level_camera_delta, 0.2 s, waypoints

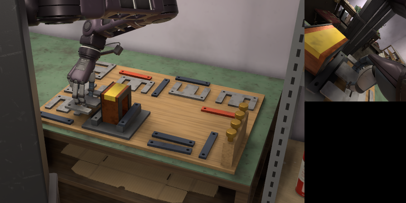R -188 634 1085, 0 100 0, -42 0 -91, 34, tips 14 15 105, 21 61 105, 6 61 105, -8 36 47, -18 35 43. Base. Camera 700, 1 51 86, 100 -1 0

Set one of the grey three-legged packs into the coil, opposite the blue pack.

R512505494500496500485t504539485i498481495m499482493r500500500l500500500 B500500500
